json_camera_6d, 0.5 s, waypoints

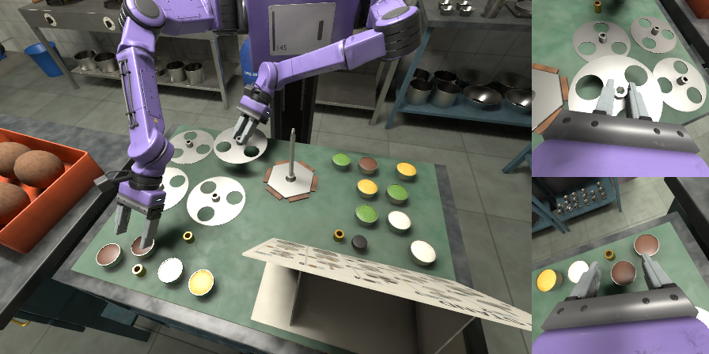R -311 137 580, -28 95 16, -90 -32 31, 72. L -81 -123 775, -48 87 15, -75 -49 44, 24. Camera 613, -5 -63 -78
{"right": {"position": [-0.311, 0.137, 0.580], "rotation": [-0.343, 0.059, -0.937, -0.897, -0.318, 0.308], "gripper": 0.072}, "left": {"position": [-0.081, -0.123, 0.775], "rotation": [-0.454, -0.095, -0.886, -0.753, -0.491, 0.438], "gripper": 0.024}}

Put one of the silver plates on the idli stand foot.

{"right": {"position": [-0.311, 0.137, 0.580], "rotation": [-0.342, 0.059, -0.938, -0.897, -0.319, 0.307], "gripper": 0.072}, "left": {"position": [-0.017, -0.188, 0.627], "rotation": [-0.449, -0.093, -0.888, -0.758, -0.487, 0.434], "gripper": 0.000}}
